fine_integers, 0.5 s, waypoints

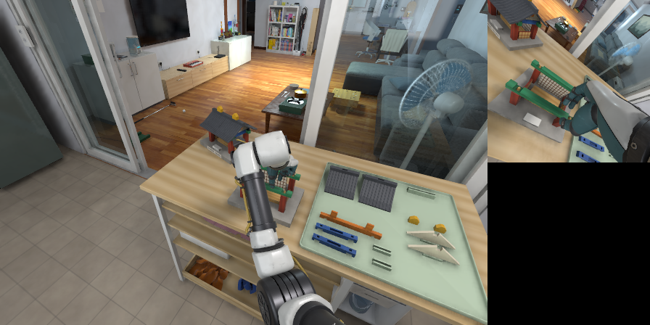R 585 -274 153, 4 -1 -100, 73 -69 3, 26, tips 15 26 124, 24 67 125, 7 67 125, -10 41 62, -22 39 56. Base. Camera 94 -26 630, 77 -22 -60, -27 -96 1
58476,-27356,15304,28641,12362,482,2564,1538,2636,12432,2395,6692,12516,657,6707,12529,-1040,4122,6175,-2157,3922,5622,0,0,0

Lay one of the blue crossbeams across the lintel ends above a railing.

44055,-38085,13103,28895,12185,135,2741,1538,2536,12432,2398,6875,12520,661,6892,12533,-1034,4032,6640,-2158,3928,5915,-2,-17,2
